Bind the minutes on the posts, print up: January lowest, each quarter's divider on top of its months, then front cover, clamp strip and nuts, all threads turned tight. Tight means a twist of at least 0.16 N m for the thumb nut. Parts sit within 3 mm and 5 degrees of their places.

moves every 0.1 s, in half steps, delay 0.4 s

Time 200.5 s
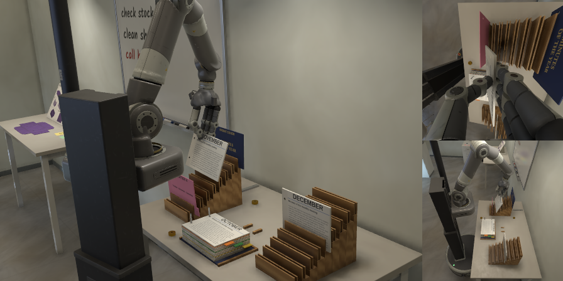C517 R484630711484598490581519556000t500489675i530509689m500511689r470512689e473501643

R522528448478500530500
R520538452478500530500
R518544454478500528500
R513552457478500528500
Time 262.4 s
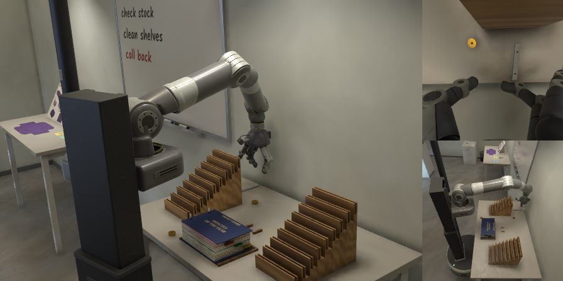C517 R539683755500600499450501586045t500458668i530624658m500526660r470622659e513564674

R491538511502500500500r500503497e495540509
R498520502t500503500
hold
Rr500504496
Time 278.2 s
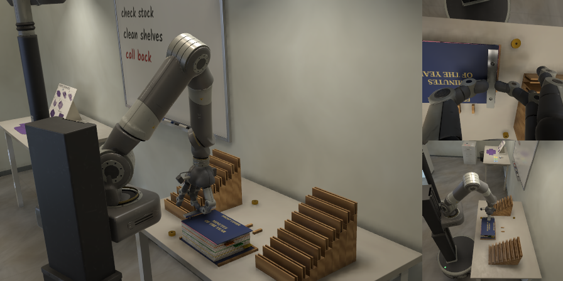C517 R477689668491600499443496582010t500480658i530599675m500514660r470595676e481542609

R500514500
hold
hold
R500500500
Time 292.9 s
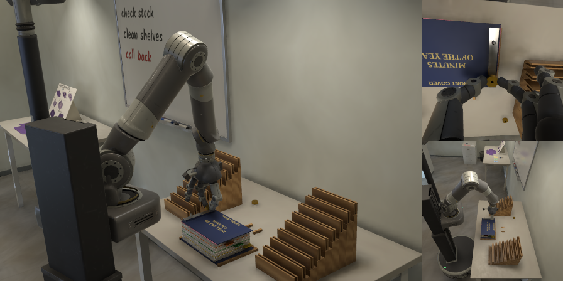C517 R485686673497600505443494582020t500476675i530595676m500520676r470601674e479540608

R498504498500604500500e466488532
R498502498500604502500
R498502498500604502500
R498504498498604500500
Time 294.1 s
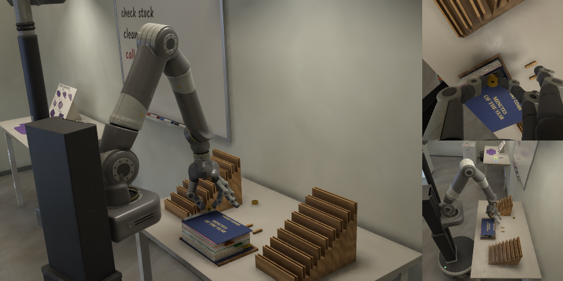C517 R485686673506600500600494496020t500477675i530595676m500521676r470601674e457532627

R496504498498608502500
R496504498500608502500e492506517
R496504498500608500500
R496504498500598500500
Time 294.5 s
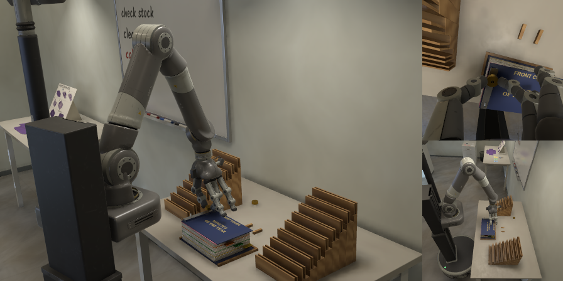C517 R485686673504600496564495423020t500477675i530595676m500521676r470601674e452533633

R496504500500580500500
R496504500500552500500
hold
hold
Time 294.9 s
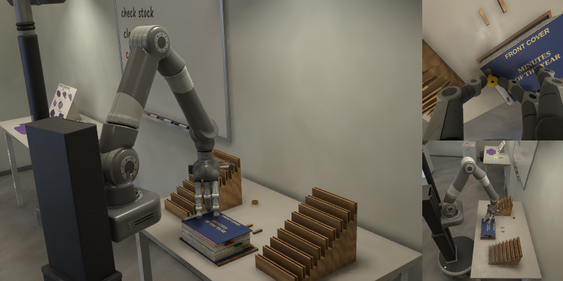C517 R485686673500600495487495401020t500477675i530595676m500520676r470601674e449534637

R496502500t500508498r500506497
R496502498t500503499m500494498r500503498
Rt500499500m500501500r500499500
R496502498500496502500t500499500m500502500r500496502
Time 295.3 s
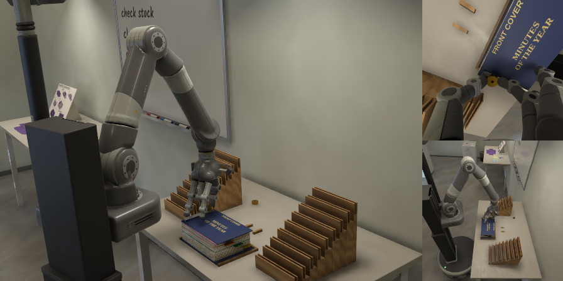C517 R485686673498600495449495414020t500477675i530595676m500520676r470601674e447534639

R496502498500472502500t500498499m500504500r500495503
R498502498500444500500r500497502
R498500498500420500500t500499500i500505497r500502499e514496484
R500498498500404500500r500504498
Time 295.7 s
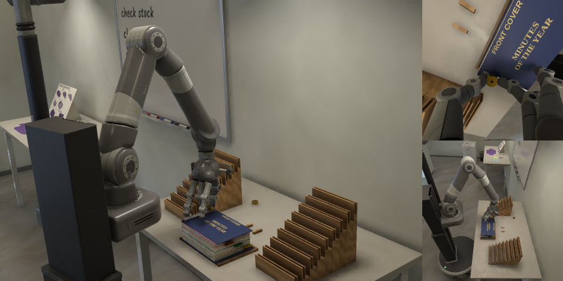C517 R485686672498600495449495414021t500475675i530595676m500520676r470604673e447534639

R502500498500398500500
R500500500500398500500r500503498
R500500502500398500500i500501500r500502499
R502498502500398500500
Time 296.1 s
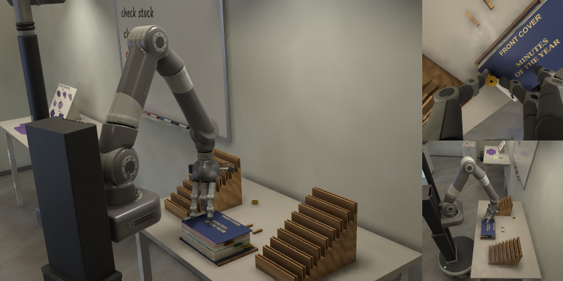C517 R485686672499600494487494401029t500472675i530596676m500524676r470600675e449534637

R502500500500398500500e523498475
R500500500500398500500t500499500i500510494m500502501r500509494
R500500500500398500500i500516490r500510493
R500500502500398500500t500498500i500516489m500503501r500515489
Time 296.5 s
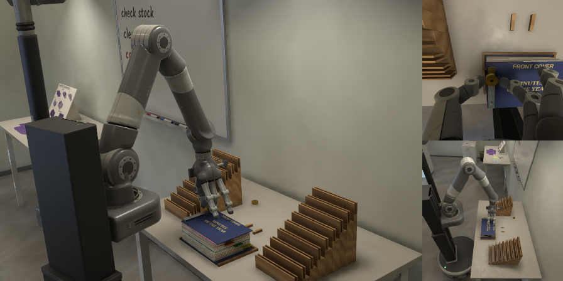C517 R485686672504600495561494421029t500472675i530600674m500524676r470602674e452533633

R500500500500398500500i500514490m500502501r500511492
R500500500500398500500i500509492
R500500500500398502500i500506495r500505495
R500500500500398502500i500503497r500506495e541510465
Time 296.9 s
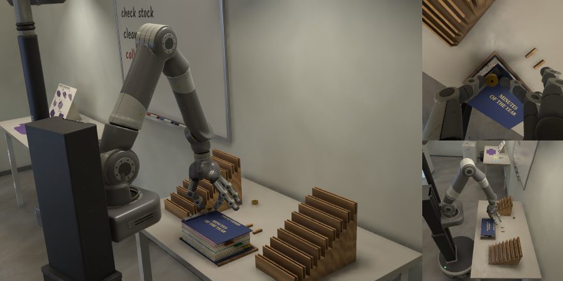C517 R485686672506600499599494489030t500472675i530609669m500525677r470608670e457532628

R500500502500398500500i500502498r500506495
R500500500500398500500
R498500500500398500500
R500502500500398500500e545520463
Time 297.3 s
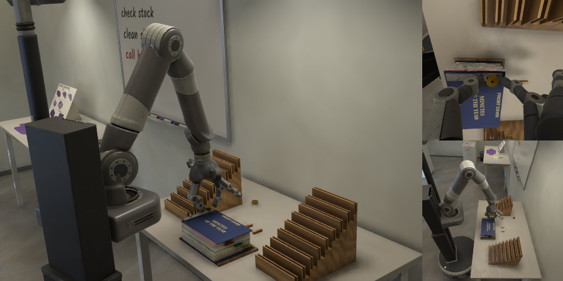C517 R485686673505600504577494564034t500470675i530622659m500527678r470618662e463533622

R500502500500400500500
R500500500500402500500
R498500500500402500500
R498500498500402500500
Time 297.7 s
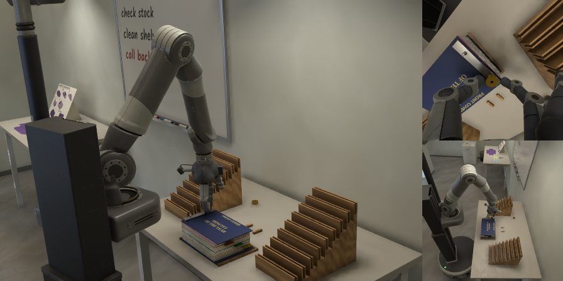C517 R485686673501600506508494599034t500470675i530624657m500527678r470624658e471535615

R500500498498404500500
R500500500498404500500
R500500500500402500500e534528482
R500500498500402500500
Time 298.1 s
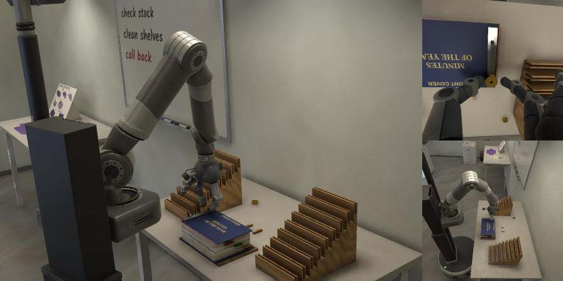C517 R484686673497600505436494577034t500470675i530624657m500527678r470624658e480540607

R500500498500412500500
R500502500500424500500
R500500502500450500500
R500500500500480500500
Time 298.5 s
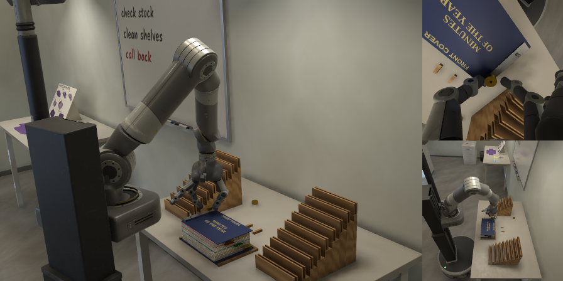C517 R484686673495600501402495521034t500470675i530624657m500527678r470624658e487546603

hold
hold
hold
Rt500504500m500496500
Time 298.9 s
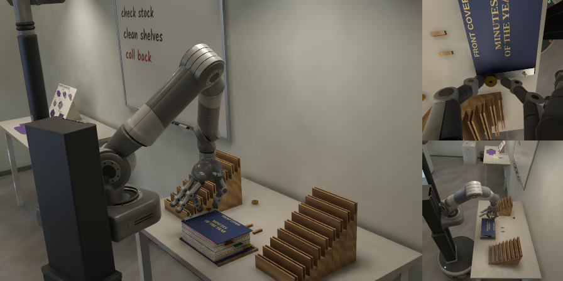C517 R485686672495600498410494457034t500470675i530624657m500527678r470624658e490549602

hold
Rm500495500
Rt500499500m500495500
Rm500496500
Rt500502500i500499501m500498499
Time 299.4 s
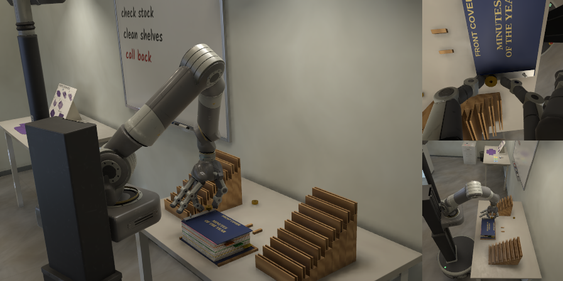C517 R485686672495600498411494455031t500471675i530624657m500526678r470624658e490549602

Rt500506499i500496503m500495498r500497502
Rt500510498i500493506m500490496r500493506
Ri500492506m500490496r500493506
Rt500509498i500492506m500490497r500492506
Ri500492506m500490497r500492506
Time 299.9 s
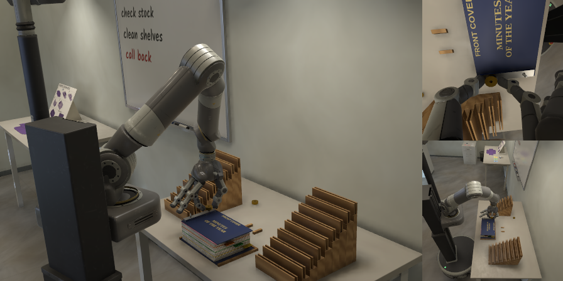C517 R485686672495600498411494455026t500471676i530624657m500520678r470624658e490549602

Ri500492505r500492506
Ri500492505r500492505
Ri500492505r500492505
R498498500500518500500i500493504r500496503
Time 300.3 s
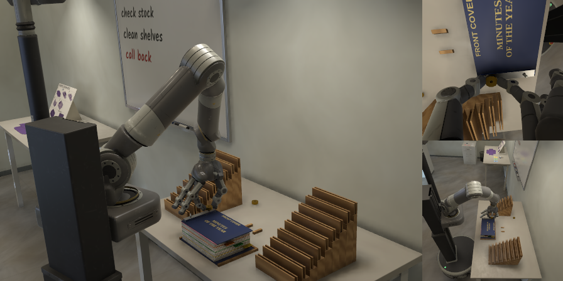C517 R485686672495600498411495456022t500474676i530617663m500519677r470618663e490549602

R498498500500546500500i500493504r500495503
R498500500500572500500i500493504r500497502
R500500500500588500500i500494503r500500499e485486504
R500498500500598502500t500509497i500494503r500500499
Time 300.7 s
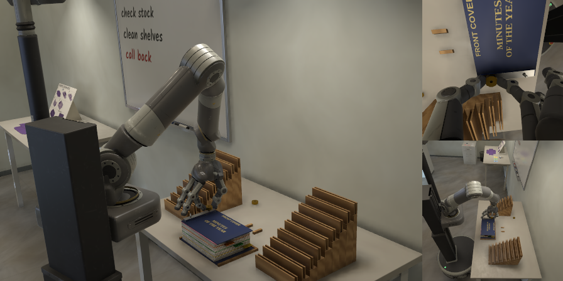C517 R485686672495600498411495456021t500474676i530607670m500519677r470606671e490549602

R500498500500600502500r500499500
R500500500500600500500r500495503
R500500500500600500500m500489496r500494503
R500498500500600500500
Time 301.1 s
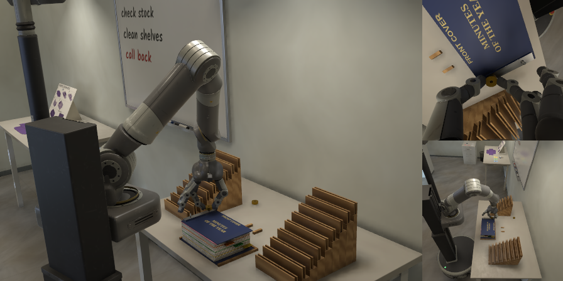C517 R485686673495600500400495504021t500474676i530599674m500519677r470603673e487546603

R500498500500600500500
R500498500500600500500r500497501
R500498500500598500500e465482526
R500500498500600500500
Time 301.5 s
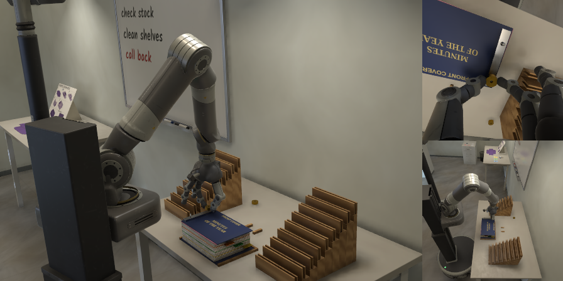C517 R485686673496600504432494573021t500475676i530595676m500519677r470600674e481541607

R500500498500602500500
R500498498500604500500
R500498498500604500500
R500498498500604500500
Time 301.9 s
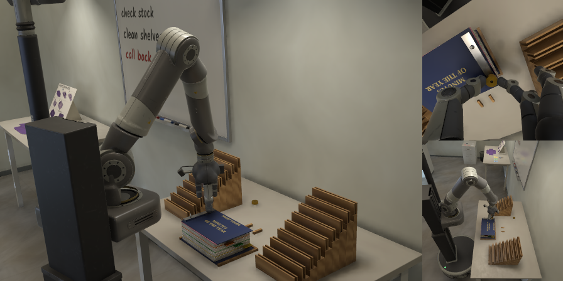C517 R485686673500600506502494600021t500475676i530595676m500519677r470595676e473536613

R500498498500604500500e470494529
R500498498500604500500
R500498498500604500500
R500498498498604500500
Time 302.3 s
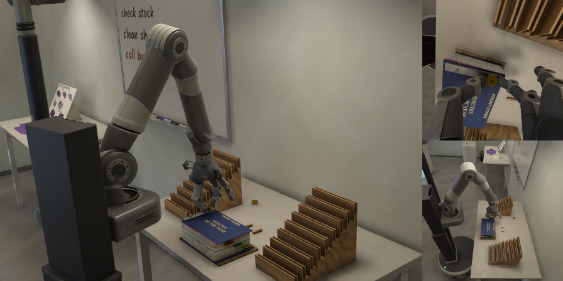C517 R485686673504600504573494568021t500475675i530595676m500520677r470595676e464533621

R498498498498604500500e479502524
R498498498500606500500
R498498498500606500500
R498498498500604500500
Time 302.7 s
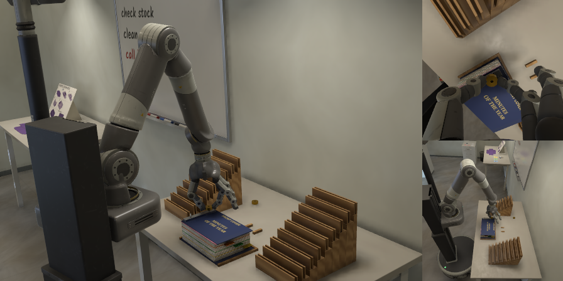C517 R485686673506600500600494494021t500475675i530595676m500519677r470595676e458532627

R498500498500604500500
R498498498500604500500
R498498498500604500500e488502513
R498500498500600500500
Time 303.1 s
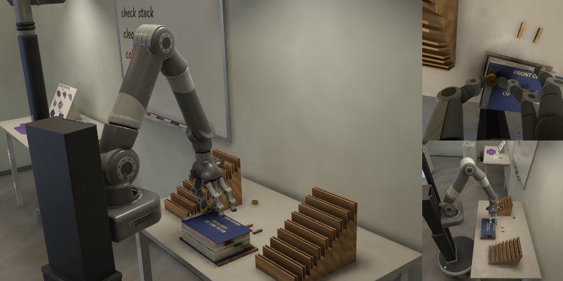C517 R485686672503600496564495423021t500475676i530595676m500519677r470595676e453533633

R498498498500586500500
R498498500500566500500
R498498500500536500500
hold
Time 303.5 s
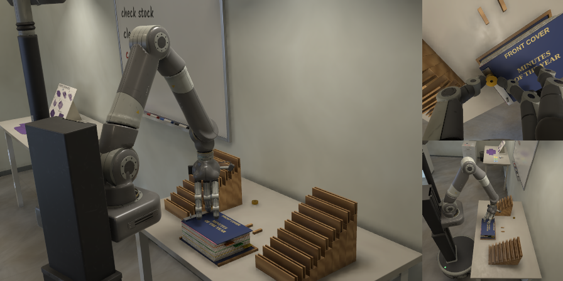C517 R485686672499600495488495401021t500475676i530595676m500519677r470595676e450534637

hold
Rt500506498m500493497
Rt500502499m500498499
R498500498t500499500m500501500
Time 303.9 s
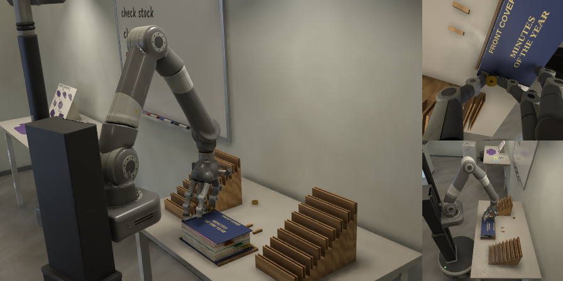C517 R485686672497600496441495419021t500474676i530595676m500519677r470595676e448534639

Rt500498500m500502500
Rt500497500m500504500
Rt500497500m500504500
Rt500497500
Rm500502500
Rt500501500i500513493m500504501r500514493
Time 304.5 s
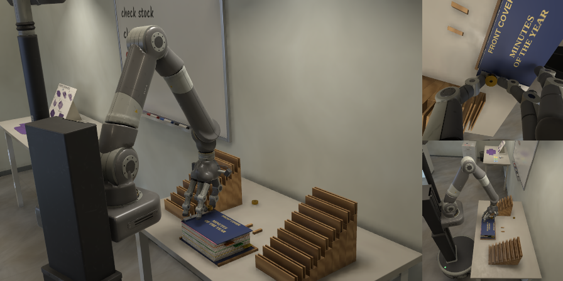C517 R485686672497600496441495419024t500473676i530595676m500520677r470595676e448534639

Rt500501500i500520489r500520489
R502500500500494500500r500523485
R502500500500468500500i500515490m500502500r500515489
R500500500500440500500i500512491r500511491
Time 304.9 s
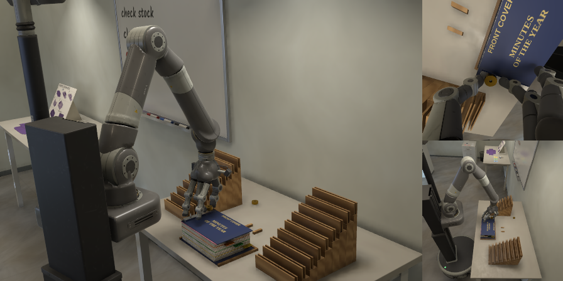C517 R485686672497600496441495419031t500469676i530595676m500524677r470595676e448534639

R500500500500416500500r500507495
R500500500500402500500i500505495
R502500500500396500500i500502498r500502498
R502500500500396500500
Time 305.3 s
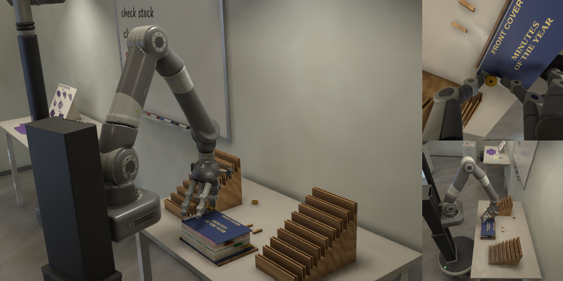C517 R485686672497600495456495410034t500470676i530617663m500527678r470619662e448534638

R500500500500396500500i500505496
R500498500500396500500
R502498502500396500500i500503497e519496474
R500500500500396500500
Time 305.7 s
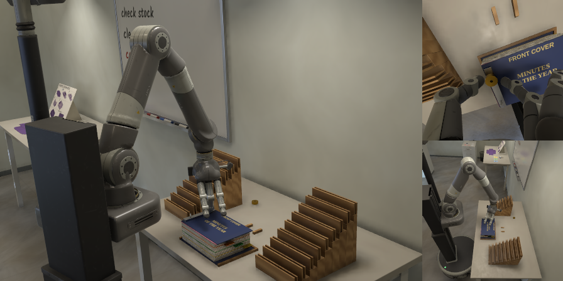C517 R485686672502600495530495405035t500470676i530621660m500528678r470624658e451533636

R500500500500398500500
R500500502500398500500
R500500500500396500500
R500500500500396500500e534502466
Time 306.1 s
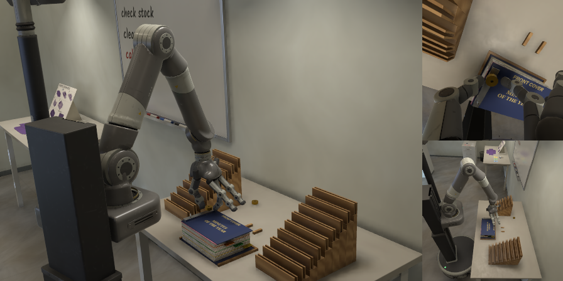C517 R485686672505600497590494457035t500470676i530625656m500528678r470624657e454533631

R500500500500396500500
R500500500500396502500
R498500502500396502500
R500500500500398500500
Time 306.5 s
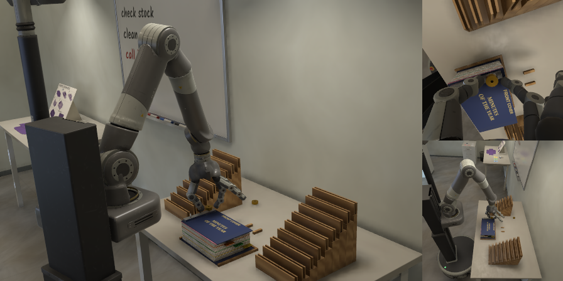C517 R485686673506600502593494535035t500470676i530625656m500528678r470624657e459533626

R500500500500400500500
R500500500500400500500
R500500500500400500500
R498502500500402502500e545524465
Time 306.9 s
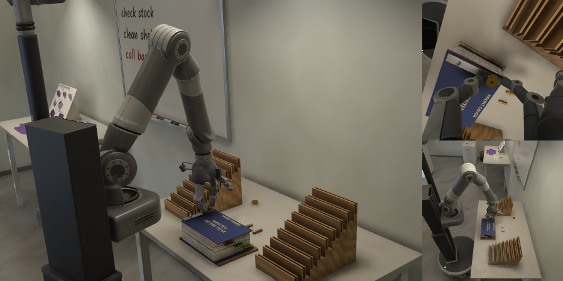C517 R485686673503600505539494592035t500470676i530625656m500528678r470624657e467534618

R498500500500402502500
R500500498500402500500
R500500498500400500500
R500502500500400500500
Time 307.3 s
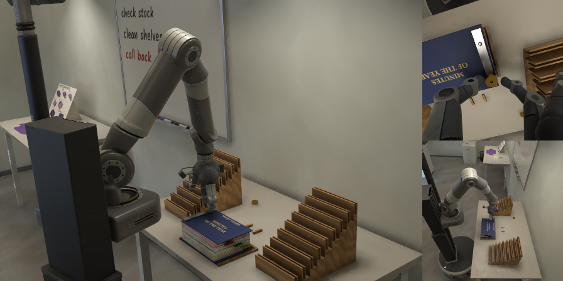C517 R485686673498600506463494593035t500470676i530625656m500528678r470624657e475537612

R500500500500400500500e532526484
R500500498500402500500
R500500498500410500500
R500500500500424500500
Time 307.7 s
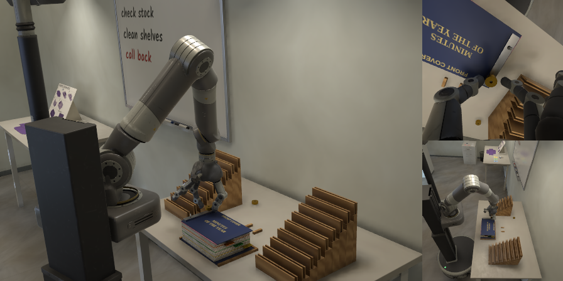C517 R484686673495600502409494540035t500470676i530625656m500528678r470624657e483543605

R500500500500450498500
R500500500500478498500
hold
hold
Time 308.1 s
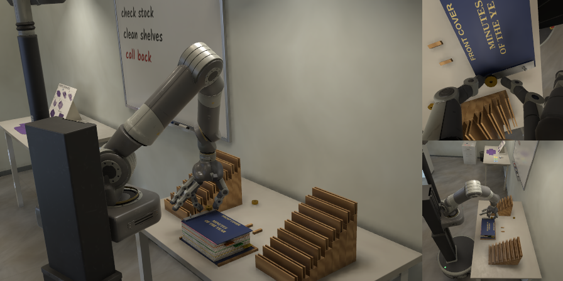C517 R485686672494600499403494477035t500470676i530625656m500528678r470624657e489548602

Rt500501500m500499500
Rt500505500m500495500
hold
Rt500502500m500495500
R498500500t500499500m500495500
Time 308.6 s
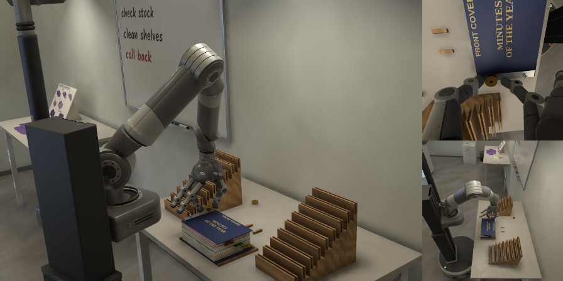C517 R485686672495600498411495455035t500470676i530625656m500528678r470624657e490549602

Rt500503499i500499501m500498499r500500501
Rt500506498i500495504m500494498r500497503
Rt500510497i500493506m500490496r500493506
Rt500510497i500493506m500490496r500493506
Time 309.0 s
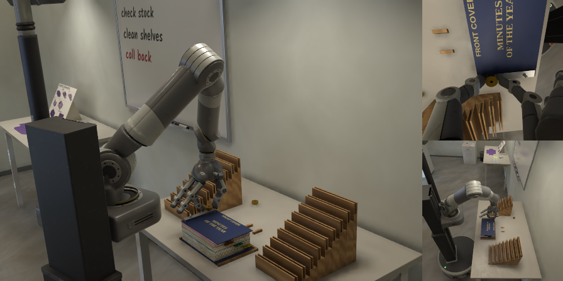C517 R485686672495600498411495455027t500472676i530625656m500522678r470624657e490549602

Rt500510497i500492506m500490496r500492506
Rt500510497i500492506r500492506
Ri500492506r500492506
Ri500492505r500492505
R498500500500518500500i500492505r500492505
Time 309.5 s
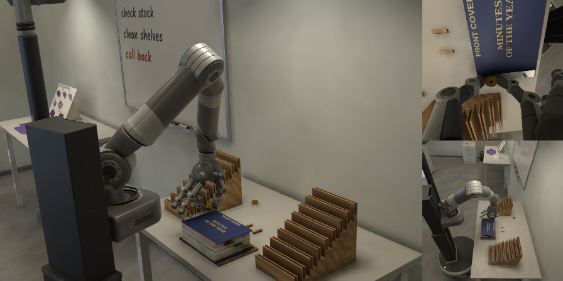C517 R485686672495600498411495455023t500473676i530619661m500520677r470619661e490549603

R498500500500548502500i500492505r500492505
R498500500500572502500i500492505r500492505e492490501
R498500500500590500500i500492504r500492504
R498498500500598500500
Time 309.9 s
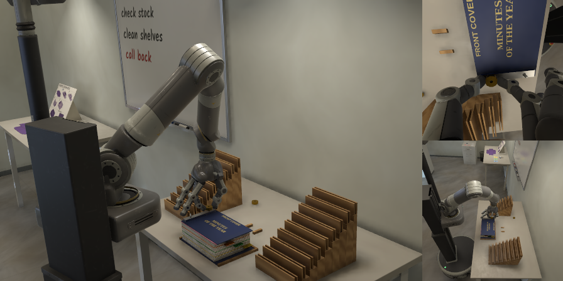C517 R485686672495600498411495455023t500473676i530610668m500520677r470610668e490549603

R498498500500600500500
R500500500500600500500i500497501m500490497r500496501e472480513
R500500500500600500500
R500498500500600502500
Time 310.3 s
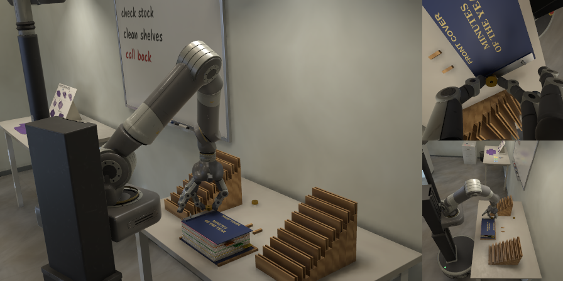C517 R485686673495600501400494504023t500473676i530600674m500520677r470600674e487546604

R500498500500600500500
R502500500500600500500
R502500500500600500500
R502500500500600500500t500508498m500488496
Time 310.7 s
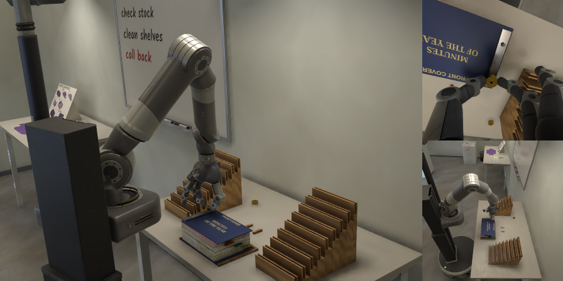C517 R485686673497600504432495573022t500474675i530596676m500520677r470595676e481541607

R502498500500602500500
R500498498500604500500
R500500498500604500500e466490530
R500500498500604500500
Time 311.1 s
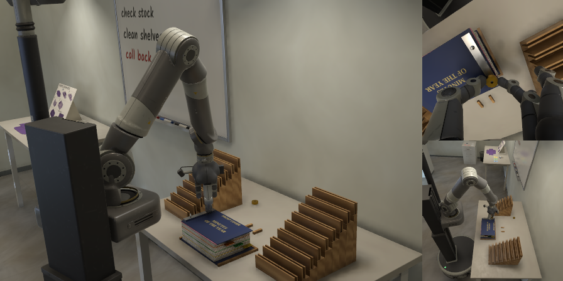C517 R485686673500600506502494600022t500475675i530595676m500520677r470594676e472536614

R500500498500604500500
R500498498500604500500
R500498496500604500500
R500500496498604500500e479500526
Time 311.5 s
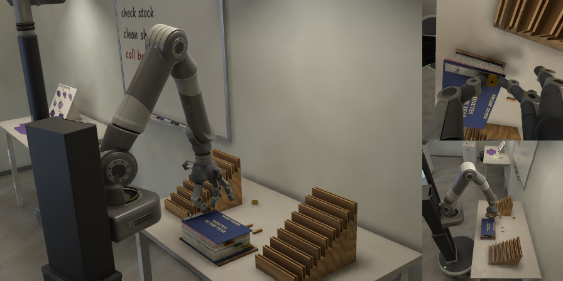C517 R485686673504600504573494568021t500476676i530595676m500520677r470594676e464534621

R500500498498604500500
R500500498500604500500
R498498498500604498500
R498500498500604500500
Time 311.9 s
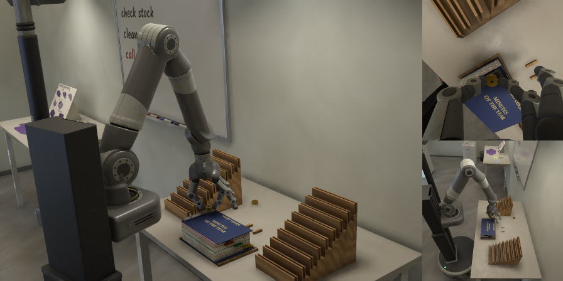C517 R485686673505600500600495494021t500475676i530595676m500520677r470594676e457533628

R498500498500604500500e488502517
R498498498500604500500
R498500498500604500500
R498500498500602500500
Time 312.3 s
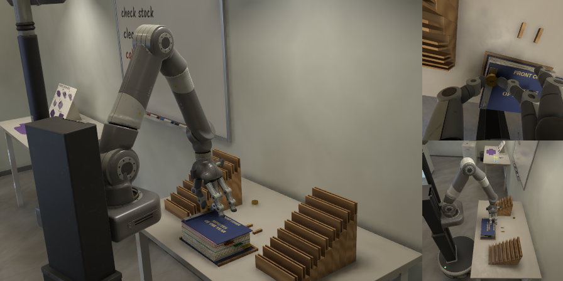C517 R485686672504600496564495423021t500475676i530595676m500519677r470594676e453533633

R498500498500588500500
R498500498498566500500
R498500498498536502500
hold
